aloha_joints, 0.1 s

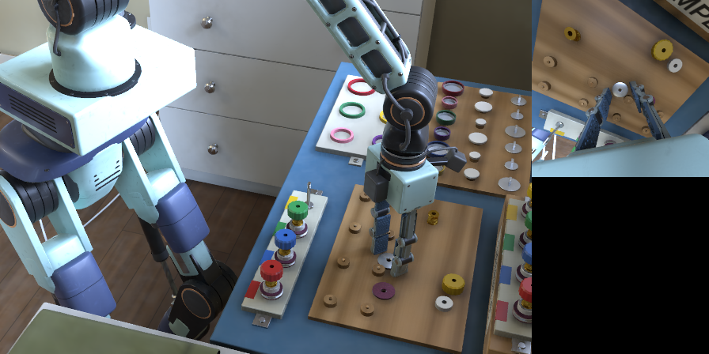R joints -2 48 13 95 -16 38 -42, 548 107 30, 0 0 -100, 91 -42 0, 43. Torso joints 373. Base. Camera 949 -699 873, -49 61 -62, 78 63 0
[-0.034, 0.841, 0.234, 1.660, -0.279, 0.672, -0.725, 0.31, 0.373, 0.000, 0.000, 0.000]

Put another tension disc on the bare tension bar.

[-0.034, 0.841, 0.234, 1.660, -0.279, 0.672, -0.725, 0.15, 0.373, 0.000, 0.000, 0.000]
